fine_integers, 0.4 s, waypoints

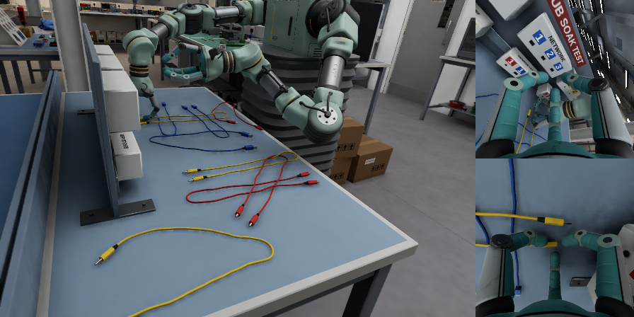R 633 -4 7, 7 0 -100, 91 -41 6, 26, tips 0 -21 133, 18 11 133, -18 11 133. L 571 178 216, 99 -13 -11, 11 -1 99, 25, tips 0 21 146, 18 -10 146, -18 -10 146. Base. Camera 766 1017 384, -41 -79 -46, -90 42 8
63287,-448,722,26069,16906,879,2560,0,-2064,13264,1800,1062,13254,-1794,1064,13254,57082,17843,21641,13509,11843,10591,2516,0,2077,14645,1783,-1016,14628,-1777,-1011,14623,0,0,0

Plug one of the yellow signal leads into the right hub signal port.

63294,-520,156,26060,16912,883,2563,0,-2067,13264,1819,1082,13268,-1814,1084,13269,57076,17822,21653,13522,11832,10603,2549,0,2078,14643,1810,-1030,14639,-1806,-1025,14635,-2,5,-3
